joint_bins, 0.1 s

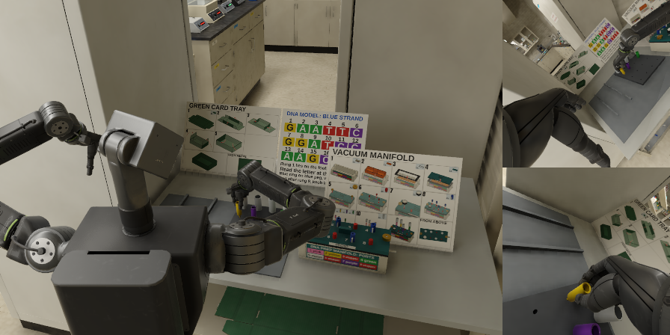R joints 67 40 -73 88 60 -56 22, 617 -148 875, 0 1 -100, 90 44 0, 11, tips 13 28 104, 20 53 106, 5 51 105, -8 34 52, -16 31 48. L joints 145 68 -107 126 106 -75 35, 399 206 1173, 0 0 -100, -91 42 0, 81, tips 13 10 103, 18 -89 104, 3 -90 105, -11 -90 102, -24 -88 86. Torso joints 684. Base. Camera -674 -291 1780, 86 6 -50, 5 -100 -4

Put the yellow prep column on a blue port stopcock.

129 133 130 136 129 124 131 0 128 128 128 128 128 128 128 128 128 128 128 128 128 128 128 128 128 128 128 128 128 128 255 128 128 128 128 128 128 128 128 128 128 128 128 128 128 128 128 128 128 128
